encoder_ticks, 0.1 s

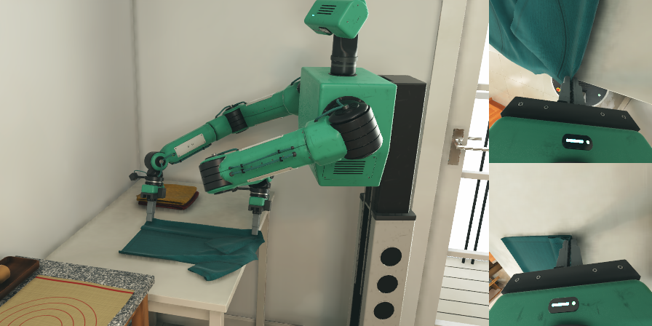R joints 58 43 -81 77 -95 58 -137, 654 -260 807, 9 33 -94, -25 -91 -34, 4. L joints 64 -20 -116 89 69 -95 102, 276 -156 805, 10 34 -94, -24 -90 -35, 4. Torso joints 720. Base. Camera 405 1394 1586, -5 -95 -32, -100 5 3
2712,2541,1130,2920,970,2704,493,4,2778,1823,728,3057,2832,972,3210,4,720,0,0,2048

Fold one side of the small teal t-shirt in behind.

2712,2538,1130,2919,969,2703,495,3,2778,1825,727,3058,2832,973,3209,1,720,0,0,2048
